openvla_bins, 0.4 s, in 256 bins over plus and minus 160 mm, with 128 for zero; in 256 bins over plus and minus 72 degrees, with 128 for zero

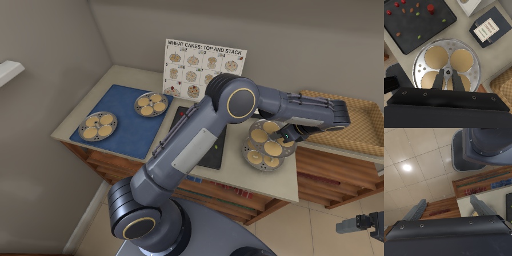R 403 257 398, 0 59 81, -89 -37 27, 110. L 324 27 685, -24 27 93, 81 -48 34, 19. Base. Head 27 54. Camera 739, 0 -59 -81

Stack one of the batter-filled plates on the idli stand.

128 128 128 128 128 128 255 128 152 160 128 128 128 24 128 128 128 128 128
